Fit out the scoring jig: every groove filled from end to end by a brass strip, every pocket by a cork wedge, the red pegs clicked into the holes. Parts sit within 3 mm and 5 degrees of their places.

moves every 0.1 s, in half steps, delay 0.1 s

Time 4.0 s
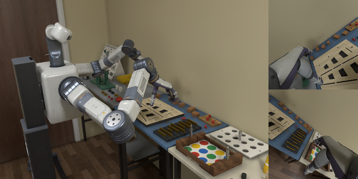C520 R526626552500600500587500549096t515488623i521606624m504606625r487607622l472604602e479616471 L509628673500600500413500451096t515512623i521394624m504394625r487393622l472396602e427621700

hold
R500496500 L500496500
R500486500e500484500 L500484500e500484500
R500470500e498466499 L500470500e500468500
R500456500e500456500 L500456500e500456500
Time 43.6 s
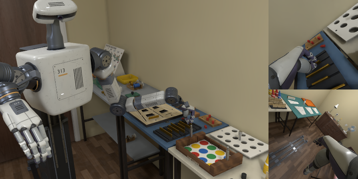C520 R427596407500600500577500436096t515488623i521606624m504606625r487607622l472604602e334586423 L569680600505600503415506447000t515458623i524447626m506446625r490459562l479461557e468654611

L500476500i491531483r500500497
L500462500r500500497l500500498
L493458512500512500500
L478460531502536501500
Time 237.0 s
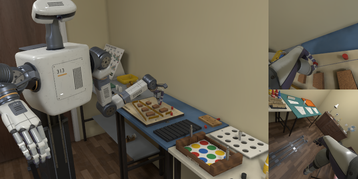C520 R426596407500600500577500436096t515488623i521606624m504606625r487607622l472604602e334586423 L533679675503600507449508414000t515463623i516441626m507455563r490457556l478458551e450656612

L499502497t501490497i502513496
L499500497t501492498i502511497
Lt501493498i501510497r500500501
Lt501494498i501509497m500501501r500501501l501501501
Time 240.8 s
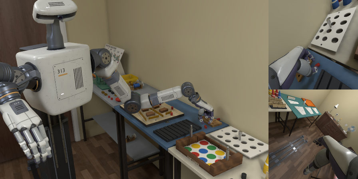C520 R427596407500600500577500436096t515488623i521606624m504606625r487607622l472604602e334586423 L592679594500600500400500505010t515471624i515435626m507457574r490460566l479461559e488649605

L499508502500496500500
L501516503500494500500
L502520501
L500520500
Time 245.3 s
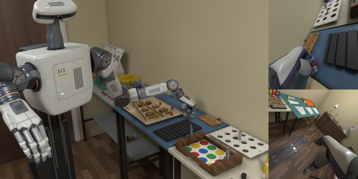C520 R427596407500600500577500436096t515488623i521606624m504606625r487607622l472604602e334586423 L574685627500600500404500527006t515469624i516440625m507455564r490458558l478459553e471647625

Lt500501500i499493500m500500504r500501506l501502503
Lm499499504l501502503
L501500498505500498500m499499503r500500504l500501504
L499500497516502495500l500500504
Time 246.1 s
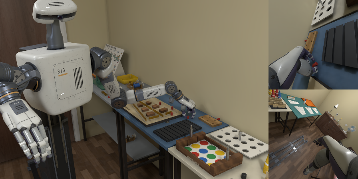C520 R427596407500600500577500436096t515488623i521606624m504606625r487607622l472604602e334586423 L574685627506598520404500529011t515471624i515433625m506456572r490460565l479461559e467648624

L499506490554504484500m500500497
L498508492553504483500t500505501i499495501m500500503r500501502l500500502
L497506494543504485500t500502501i499499501m500501504l500500502
L498506495531502490500t500498500i500502500m500500499r500499499l500499500
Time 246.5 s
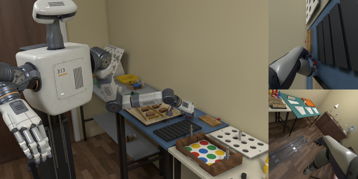C520 R427596407500600500577500436096t515488623i521606624m504606625r487607622l472604602e334586423 L573685626519581555405500532003t515466623i516438624m506456570r490460563l479461557e461652618

L499504497519500495500t500497499m500500497r500500497l501500497
Lt500504501i500498501m500500502r500500501l500500501
Lt500507501m500500502r500500502l500500502
Li499496501m500500502r500500502l500500502
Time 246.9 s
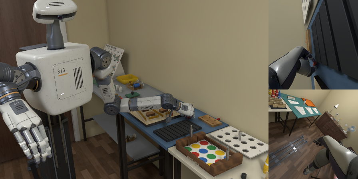C520 R427596407500600500577500436096t515488623i521606624m504606625r487607622l472604602e334586423 L573685626523571567405500533005t515468624i516438625m506457572r491460564l479461558e459654614

Lt500502501i499497501m500500501r500500502l500500501
hold
Lt500499500
Li500499500
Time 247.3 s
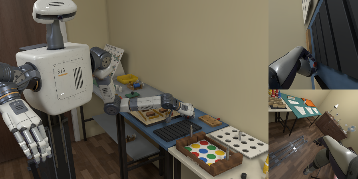C520 R427596407500600500577500436096t515488623i521606624m504606625r487607622l472604602e334586423 L573685626523571567405500533011t515472625i515434626m506457573r491460566l479461559e459654614

Lt501493500i501508500
Lt500495500i501508499
Lt500495500i501509499
Lt500495500i501509499
Lt501498499i501504499
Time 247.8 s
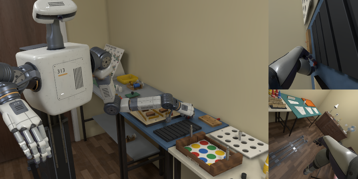C520 R427596407500600500577500436096t515488623i521606624m504606625r487607622l472604602e334586423 L573685626523571567405500533003t515467625i515440626m506457574r491460566l479461559e459654614

Lt501493498i501508498m500500498r499499498l500500499
Lt501492497i501508497m500500497r500500497l501500497
Lt501491497i502509497
L499488502500502500500m500500497r500500497
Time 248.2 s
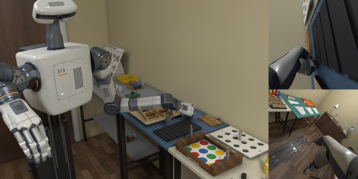C520 R427596407500600500577500436096t515488623i521606624m504606625r487607622l472604602e334586423 L573685626523571567405500533002t515466624i516441626m506457572r490460564l479461558e459654614

L497462501500506500500m500500497r500500497l500500498
L486442501488504505500t501493499i501508498m500500497l500500498
L464442499466496511500t500495499i500506498m500500497r500500497
L449454497452490517500r500499498l500499499
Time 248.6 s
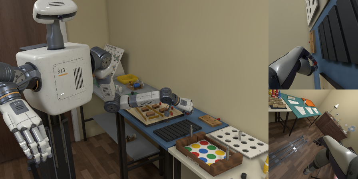C520 R427596407500600500577500436096t515488623i521606624m504606625r487607622l472604602e334586423 L571677626523575562406500534002t515466624i516442626m506456568r490460561l479461555e458652619

L442470498445488517500m500500499
L441482499440486517500t501493498
L438490500438486516500t501492498i501507498r499499500
L438494500441486515500i501508498r499499499l500500499
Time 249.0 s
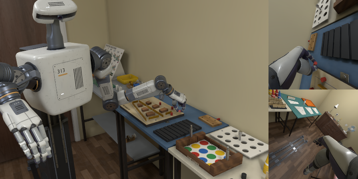C520 R427596407500600500577500436096t515488623i521606624m504606625r487607622l472604602e334586423 L558672624508596527403501526002t515466625i516442626m507456567r491459560l479460554e455651622

L437496502440486513500t501491498m500499499
L438498500439486512500i501509497m500499498r500499498l500499499e470512479
L438502500440486510500t501492498l500499499
L438506500441486508500
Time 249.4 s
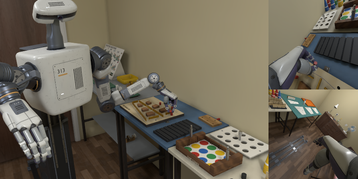C520 R427596407500600500577500436096t515488623i521606624m504606625r487607622l472604602e334586423 L544671623498599483401501515002t515466625i516442626m507455566r490458558l478459553e448652620

L437510502439486507500
L438516500440488506500
L441522499443488503500
L455526498456490501500t501493498i501507498
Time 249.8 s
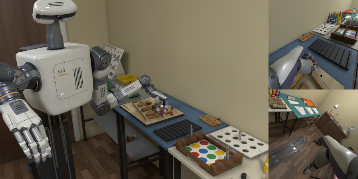C520 R427596407500600500577500436096t515488623i521606624m504606625r487607622l472604602e334586423 L531673621497582442400500505002t515466625i516442626m507455565r490458558l478459553e441654614

L473532499474494502500t501495498i501505498r500500501
L489526499490498501500m500501501l501501501
L498514499t501494498m500501502r500501502
Ll501501502
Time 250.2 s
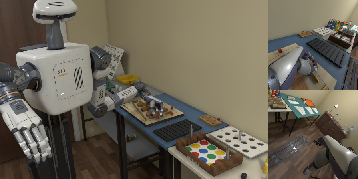C520 R427596407500600500577500436096t515488623i521606624m504606625r487607622l472604602e334586423 L525678621499570429400500501002t515466624i516442626m507456566r490458559l478459553e437656610

hold
hold
hold
Lt500497499i500503499
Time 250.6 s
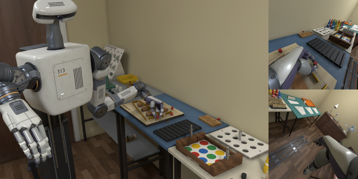C520 R427596407500600500577500436096t515488623i521606624m504606625r487607622l472604602e334586423 L526678621499571429400500501002t515466624i516441626m507456567r490459560l479460554e437656610

Lt499500500i500500501
Lt500502500i500498500
Lt500504500i500496500
Lt500506500i499494499m500500502r500500501l500500501
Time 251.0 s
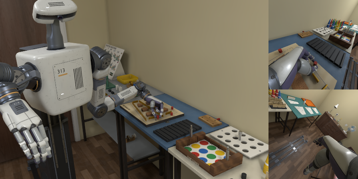C520 R427596407500600500577500436096t515488623i521606624m504606625r487607622l472604602e334586423 L526678621499571429400500501004t515468624i516440626m507456567r490459560l479460555e437656610

Lm500501503r500501503l500500502
Lt500502500m500501504r500501504l500500503
Li500499500m500501503r500501504l500500504
L500500500505500498500m500500502r500500502l500501503
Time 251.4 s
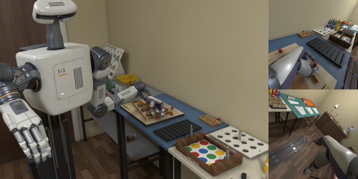C520 R427596407500600500577500436096t515488623i521606624m504606625r487607622l472604602e334586423 L526678621499571429400500501011t515472624i515434625m507457571r490460563l479460557e437656610

L499496497516500500500m500500502r500500502l500501504
L498492495530500499500
L500488491545500497500m499499502l501500500e476500485
L499488490555500496500e473500478
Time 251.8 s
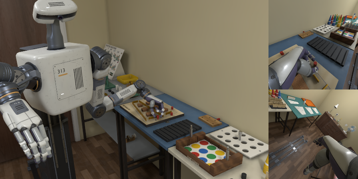C520 R427596408500600500577500436096t515488623i521606624m504606625r487607622l472604602e334586423 L525678621500581442400501501011t515472624i515434625m507457573r490460566l478461561e435655609

L500490488557498495500
L500494488555498496500
L501494489552498497500e464492494
L499496493543498496500e462484515
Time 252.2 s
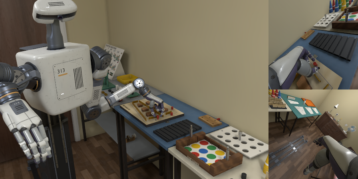C520 R427596407500600500577500436096t515488623i521606624m504606625r487607622l472604602e334586423 L526676620503598479400504501011t515472624i515434625m506457574r490460566l479461560e429655604

L498498495531500497500e468482526
L499500497517500498500e479486521
L501500498507500499500
hold
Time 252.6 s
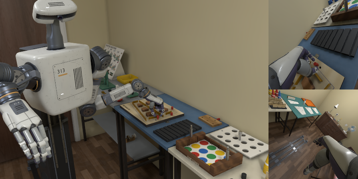C520 R427596407500600500577500436096t515488623i521606624m504606625r487607622l472604602e334586423 L525676619505600500400505501011t515472624i515434625m506457574r490460566l479461560e422652608

hold
hold
Lt500495500i500505500
L501500498
Li500505500
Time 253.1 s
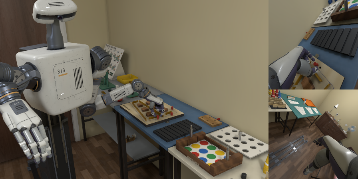C520 R427596407500600500577500436096t515488623i521606624m504606625r487607622l472604602e334586423 L526676619505600500400505502010t515471624i515435626m506457574r490460566l479461560e422652608

Lt500496500i500506500
L494494499t500496500i500505500e492494510
L489490496t500498500e484488516
L485492494t501496499i501505498e478484515
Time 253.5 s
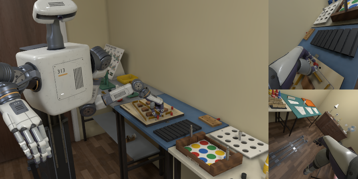C520 R427596407500600500577500436096t515488623i521606624m504606625r487607622l472604602e334586423 L526676619505600500400505502003t515467624i515440626m506456574r490460566l479461560e421652609

L484498496t501493497i502507497m500500497r500500497l500500497e477484512
L490502497i501507497e484490507
L496502498t500491498i501508498r500500497
Lm500500497r500500497l500500498
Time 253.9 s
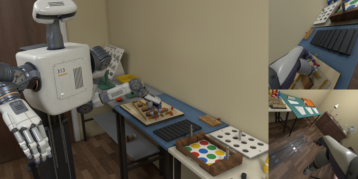C520 R427596407500600500577500436096t515488623i521606624m504606625r487607622l472604602e334586423 L522675618505600500400505502002t515467624i516442625m506456572r490460564l479461558e417649612

Lr500500497l501500498
Lt501492498m501500497l501499498
L498504499501500498500m501500497r500499497l500499498e494496503
L498506499502500496500e487492507
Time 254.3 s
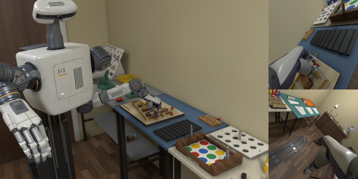C520 R427596407500600500577500436096t515488623i521606624m504606625r487607622l472604602e334586423 L522675618505600500400505502002t515466625i516442626m506456569r490460561l479460555e417649612

L500506500m500500497l500500498e489490512
L500504500e493488517
L500506500m500499498r499499499l500499499e494488519
Le495490518
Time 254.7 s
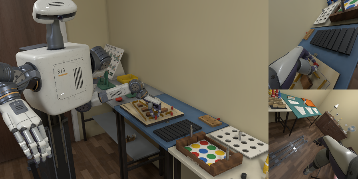C520 R427596407500600500577500436096t515488623i521606624m504606625r487607622l472604602e334586423 L522676618507600500400507502002t515466625i516442626m507456566r490459558l479460553e415647614

L500504500
hold
hold
L499506502t502488496i502511496r500499500e496494507
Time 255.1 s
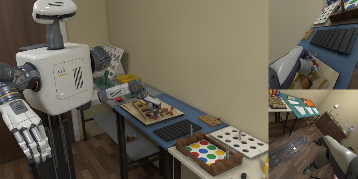C520 R427596407500600500577500436096t515488623i521606624m504606625r487607622l472604602e334586423 L522676618507600501400507502002t515466625i516442626m507455565r490459558l478459553e415646616

L499508502t503477491i504522491m500501501e494488515
L499514502t504466484i506533483e493486517
L497518501t504465482i507535480m500500499r500499499l500500499e492490514
L496522503e493494505
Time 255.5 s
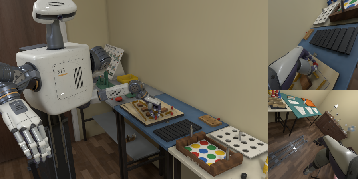C520 R427596407500600500577500436096t515488623i521606624m504606625r487607622l472604602e334586423 L522677618507600501400507502001t515465624i516442626m507456565r490458558l478459553e414644619

L495528504t505466483m500499498e493498496
L495528504r500500499e492500493
L495530504e495502493
Le495502493
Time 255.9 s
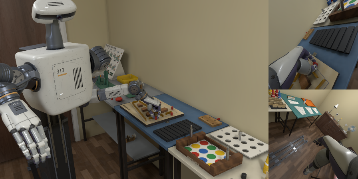C520 R426596407500600500577500436096t515488623i521606624m504606625r487607622l472604602e334586423 L522678618509600501400509502000t515463623i516442626m507455564r490457557l478459552e413642620

hold
hold
L494522503
L492522502
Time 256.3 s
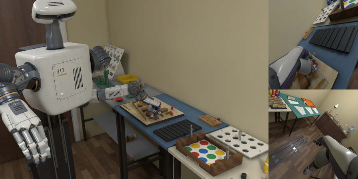C520 R426596407500600500577500436096t515488623i521606624m504606625r487607622l472604602e334586423 L522679618509600501400509502000t515463623i516442626m507455563r490457556l478459552e413643619

L492522502
L492522502
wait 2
L490522501
hold
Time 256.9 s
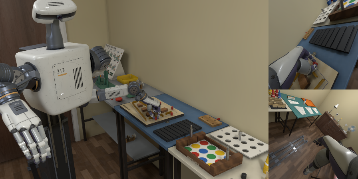C520 R426596407500600500577500436096t515488623i521606624m504606625r487607622l472604602e334586423 L522679618509600501400509502000t515462623i516441626m507455563r490457556l478459552e412642619

L487522502
hold
hold
hold
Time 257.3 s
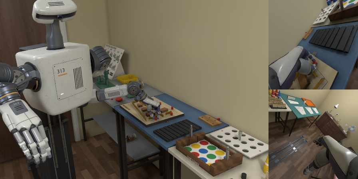C520 R427596407500600500577500436096t515488623i521606624m504606625r487607622l472604602e334586423 L521679618509600501400509502000t514460623i516439626m507455563r490457556l478459552e411642619

L495514502t504476489i506533485m500500499r500499499l500499499
L497510501t503484494i504525490
L498506499t502489496i503520493
L498504499t502492497i503516495
L498500499t502494498i502513496
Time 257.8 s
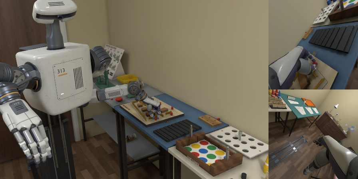C520 R427596407500600500577500436096t515488623i521606624m504606625r487607622l472604602e334586423 L521679618508600501400508502000t514462623i515439626m507455563r490457556l478458551e412642619

L498498499t502495499i502511497
L498498499t501496499i501510497m499500501r500501501l501501501
Lt501496499i501509498m499501502r500501502l501501502
Lt501497499i501508498m500501503
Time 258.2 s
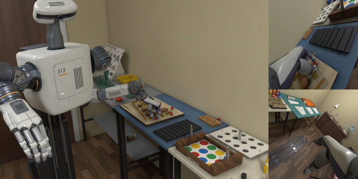C520 R427596408500600500577500436096t515488623i521606624m504606625r487607622l472604602e334586423 L522678618507600501400507502001t514464624i516439626m507455563r490457556l478458551e413642620

Lm500501503r500501503l501501502
Lt501498500i501506499r500501501
Lt500499500i500502500m500500499r500500499l500500499
Lt500501500i500499500
L497500501t500503500i500497500
Lt500505500i500495499
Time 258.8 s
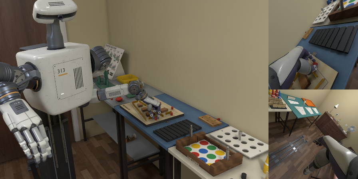C520 R427596407500600500577500436096t515488623i521606624m504606625r487607622l472604602e334586423 L521678618507600501400507502002t515464624i516438627m507456565r490458557l478459552e413642620

Lt500506500i499496498m500501503r500500503l501502502
L500500500i499498498m500502504r500501504l501502505
Li499500499m500500507r500501503
L503496499i500502500r500503504l500500504
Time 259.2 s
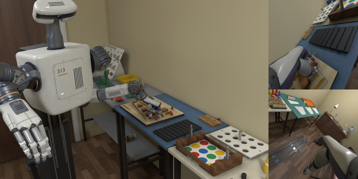C520 R427596407500600500577500436096t515488623i521606624m504606625r487607622l472604602e334586423 L521678618507600500400507502009t514470624i515433625m507457567r490458559l479461554e412642620

L514478499504504500500m500499504r500502504l500500502
L532462500507510499500l500500502e539498542
L570464498516522500500m499500502l500500502e579492571
L605478496523534499500m499500502r500499501e617492581
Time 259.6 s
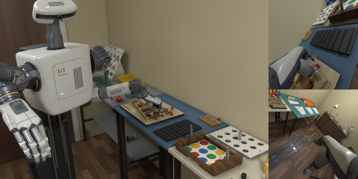C520 R427596407500600500577500436096t515488623i521606624m504606625r487607622l472604602e334586423 L524674617507600503400507505010t514471624i515435625m507457572r490461564l478461558e416642623

L624490495526540498500r500499501
L626498495527540497500r500499501
L623500493527542492500
L622502494526542489500
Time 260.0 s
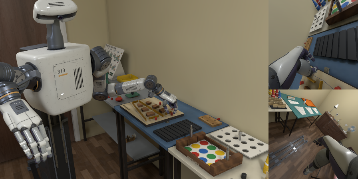C520 R427596408500600500577500436096t515488623i521606624m504606625r487607622l472604602e334586423 L549671617511598519406504532010t514471624i515435625m506457574r490460565l478461559e443640638

L622504494526542487500
L621508496524542486500
L621512496522542485500
L619516495521542482500
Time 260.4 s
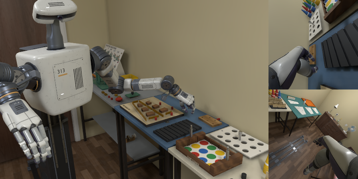C520 R427596407500600500577500436096t515488623i521606624m504606625r487607622l472604602e334586423 L575671616527591531421503561010t514471624i515435625m506457574r490460566l478461559e467632643

L617518496521542479500
L611520497518540480500e590462481
L596522500514534483500e578476470
L572526501509526484500
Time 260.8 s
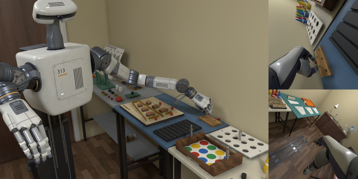C520 R427596407500600500577500436096t515488623i521606624m504606625r487607622l472604602e334586423 L601675615548581533443500582010t514471624i515435625m506457574r490460566l478461559e489623642

L544530499504516489500
L520530497501508494500
L506520497501504498500
hold
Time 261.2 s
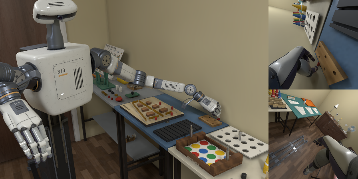C520 R427596407500600500577500436096t515488623i521606624m504606625r487607622l472604602e334586423 L613680615558576530454500589010t514471624i515435625m506457574r490460566l478461559e497623635

hold
L498502499
L500502500
L504506502500498500500
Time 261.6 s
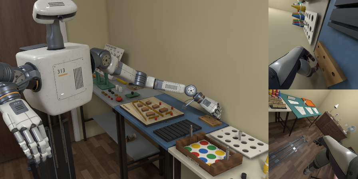C520 R427596407500600500577500436096t515488623i521606624m504606625r487607622l472604602e334586423 L613681615558576530455500589010t514471624i515435625m506457574r490460566l478461559e497624634

L507512504500496500500
L510514503500496500500
L511514504
L511512506
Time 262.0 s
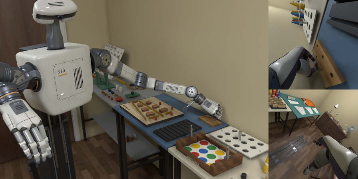C520 R427596407500600500577500436096t515488623i521606624m504606625r487607622l472604602e334586423 L614683616558576531453500588010t514471624i515435625m506457574r490460566l478461559e499625632

L507512504
L504508502
hold
hold
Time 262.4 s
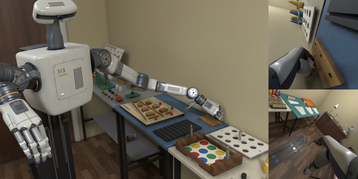C520 R427596407500600500577500436096t515488623i521606624m504606625r487607622l472604602e334586423 L616685616558576531453500588010t514471624i515435625m506457574r490460566l478461559e500626629

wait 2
Lt500496500i500504500
hold
Li500505500
Lt501496500i501505500
Li501506500
